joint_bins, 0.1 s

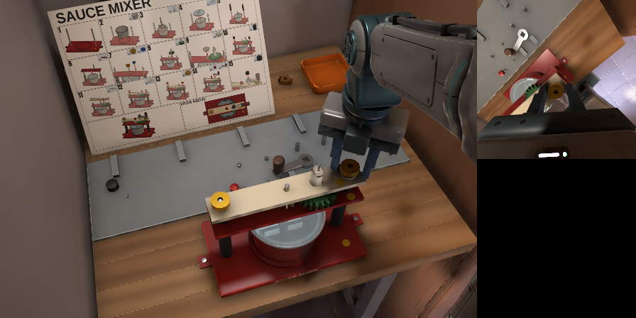R joints 14 -3 -7 122 -1 62 27, 378 -124 1064, 0 0 -100, -74 -68 0, 38. Torso joints 488. Camera 60 196 1599, 59 -24 -77, -42 -91 -4

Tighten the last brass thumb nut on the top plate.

126 128 126 128 128 128 87 88 128
